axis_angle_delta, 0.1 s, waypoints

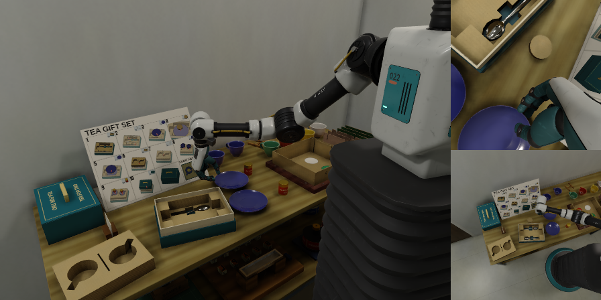R 382 -507 58, -61 -10 -79, 78 13 -62, 15, tips 15 32 125, 24 62 125, 6 62 126, -10 40 66, -21 39 60. Base. Camera 578 535 673, -20 -88 -43, -97 24 -3

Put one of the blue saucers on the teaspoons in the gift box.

position: -0.3 0.0 -2.4; rotation: 0.66 -0.08 -0.74 0.7; gripper: 1.5; thumb: 0.0 0.0 0.0; index: 0.0 0.0 0.0; middle: 0.0 0.0 0.0; ring: 0.0 0.0 0.0; little: 0.0 0.0 0.0
base: 0.0 0.0 -0.1
